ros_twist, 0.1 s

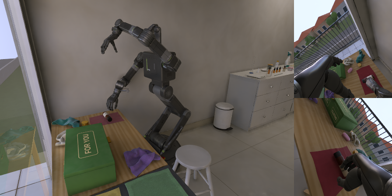R 430 -95 779, 4 -10 -99, 91 42 0, 30, tips 15 27 123, 21 70 125, 4 73 124, -12 73 122, -27 75 109. L 430 -80 1278, 0 0 -100, -100 0 0, 96, tips 15 12 123, 21 -106 124, 4 -106 125, -13 -107 122, -28 -104 102. Base. Camera 1003 1271 1419, -53 -77 -35, -82 57 -1

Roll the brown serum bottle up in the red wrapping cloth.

right_twist: {linear: {x: -0.028, y: 0.019, z: 0.033}, angular: {x: 0.14, y: -0.09, z: 0.08}}
right_gripper: {position: 0.020}
right_thumb: {thumb_x: 0.000, thumb_y: 0.000, thumb_z: 0.000}
right_index: {index_x: 0.000, index_y: -0.025, index_z: 0.003}
right_middle: {middle_x: 0.000, middle_y: -0.016, middle_z: 0.002}
right_ring: {ring_x: 0.000, ring_y: 0.000, ring_z: 0.000}
right_little: {little_x: 0.000, little_y: 0.000, little_z: 0.000}
left_twist: {linear: {x: -0.006, y: -0.008, z: 0.002}, angular: {x: 0.00, y: 0.00, z: 0.00}}
left_gripper: {position: 0.096}
left_thumb: {thumb_x: 0.000, thumb_y: 0.000, thumb_z: 0.000}
left_index: {index_x: 0.000, index_y: 0.000, index_z: 0.000}
left_middle: {middle_x: 0.000, middle_y: 0.000, middle_z: 0.000}
left_ring: {ring_x: 0.000, ring_y: 0.000, ring_z: 0.000}
left_little: {little_x: 0.000, little_y: 0.000, little_z: 0.000}
cmd_vel: {linear: {x: 0.000, y: 0.000}, angular: {z: 0.00}}
